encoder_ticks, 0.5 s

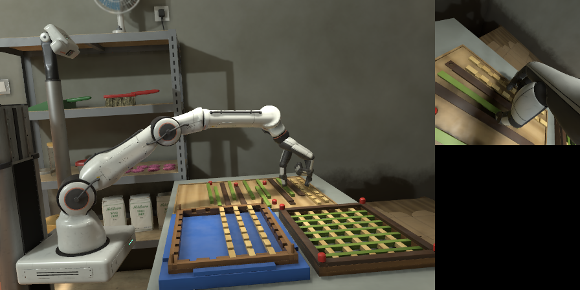R joints -23 53 41 -25 65 -3, 826 317 805, -9 -1 -100, 98 18 -9, 47, tips 21 19 177, 21 113 178, 9 62 105, -14 57 94, -30 56 85. Torso joints 291. Base. Camera 593 -1077 1171, -6 99 -14, 100 5 -6
1791,2646,2516,1761,2787,2015,47,21,19,177,21,113,178,9,62,105,-14,57,94,-30,56,85,291,0,0,2048

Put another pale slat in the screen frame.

1793,2674,2447,1750,2835,1991,47,21,19,177,21,113,178,9,62,105,-14,57,94,-30,56,85,291,0,0,2048
